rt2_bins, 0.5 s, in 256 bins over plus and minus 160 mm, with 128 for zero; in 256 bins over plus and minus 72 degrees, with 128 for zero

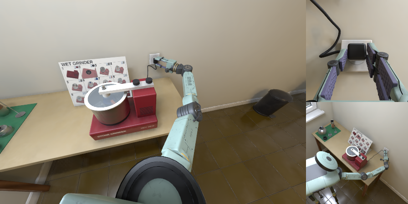R 1028 81 970, 47 89 2, -1 -1 100, 39. Base. Head 8 47. Camera 234 11 1348, 68 9 -73, 14 -99 0

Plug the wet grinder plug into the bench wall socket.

0 132 130 128 128 128 128 197 128 128 128 128 128
